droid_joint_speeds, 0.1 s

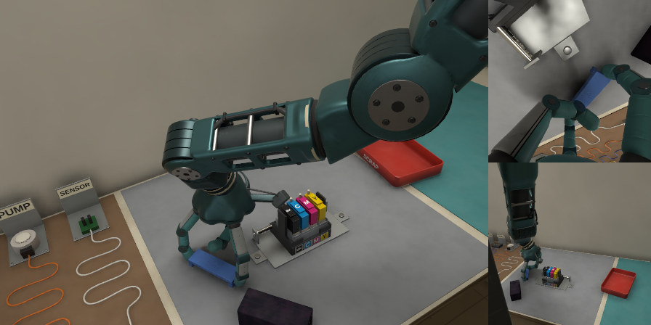R joints -64 24 49 -30 -84 -67, 287 347 12, -12 10 -99, -72 68 16, 82, tips 0 30 105, 51 29 153, -52 30 152. Torso joints 823. Base. Camera -177 354 541, 80 -10 -59, -17 -98 -7

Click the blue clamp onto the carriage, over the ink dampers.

[0.00, -0.04, 0.14, 0.00, -0.09, -0.05, 0.55, 0.000, 0.000, 0.000, 0.000, 0.000, 0.000, 0.000, 0.000, 0.000, 0.000, 0.000, 0.000, 0.00]
